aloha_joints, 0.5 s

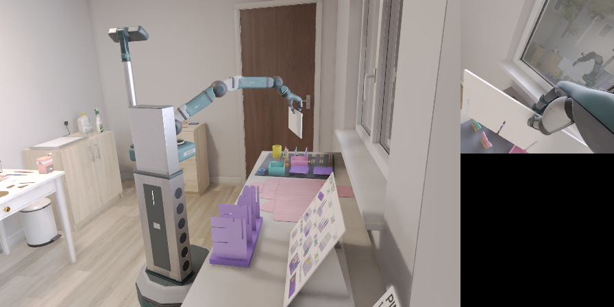R joints 46 50 44 44 18, 620 -538 344, 21 5 -98, 50 -86 7, 0, tips 15 39 124, 22 52 125, 5 53 125. Torso joints 649. Base. Camera -1321 -1215 669, 82 50 -28, 50 -86 -5
[0.797, 0.868, 0.769, 0.768, 0.310, 0.00, 0.015, 0.039, 0.124, 0.022, 0.052, 0.125, 0.005, 0.053, 0.125, 0.649, 0.000, 0.000, 0.000]

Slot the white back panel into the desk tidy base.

[0.798, 0.869, 0.767, 0.768, 0.310, 0.00, 0.016, 0.055, 0.118, 0.020, 0.041, 0.120, 0.004, 0.048, 0.122, 0.649, -0.150, -0.012, 0.169]
